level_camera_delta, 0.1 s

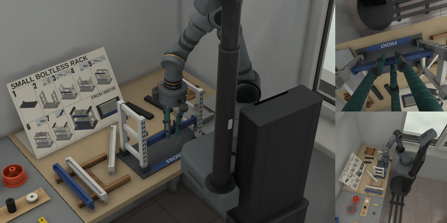R -4 1194 1470, -5 100 -3, -37 -5 -93, 33. Base. Camera 1311, -1 60 80, 100 1 0

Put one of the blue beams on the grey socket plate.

R504501493500497500467 B500500500
